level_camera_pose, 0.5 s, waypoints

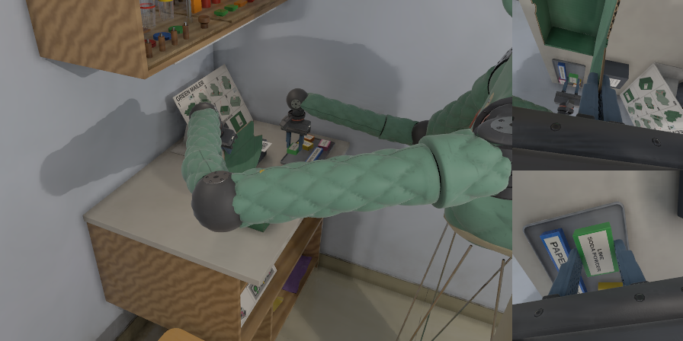R 166 971 1660, 0 100 0, -89 0 45, 41. L -88 782 1312, 27 82 51, -89 0 46, 2. Base. Camera 1048, 0 55 84, 100 -1 0
R541743665500600500411500545041 L478696578527582551411500546002 B500500500

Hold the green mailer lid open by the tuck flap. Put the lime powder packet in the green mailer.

R534732640488599506412487545033 L478696578526582551411500546000
